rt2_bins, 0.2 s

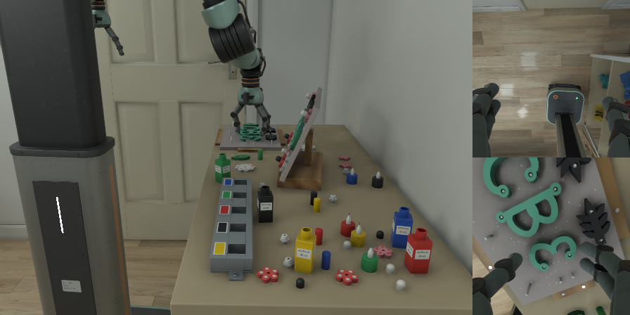R 394 -386 49, 2 0 -100, -31 -95 -1, 74, tips 0 -46 146, 12 45 147, -12 45 147. L 579 187 287, 0 0 -100, 0 -100 0, 126, tips 0 75 145, 12 -74 147, -12 -74 147. Base. Camera -944 -478 420, 94 10 -33, 10 -99 0

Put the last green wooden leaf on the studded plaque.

0 128 128 133 128 130 160 105 128 128 128 128 128 128 128 128 128 128 128 128 128 128 128 0 128 128 128 128 128 128 128 128 128 128 128 128
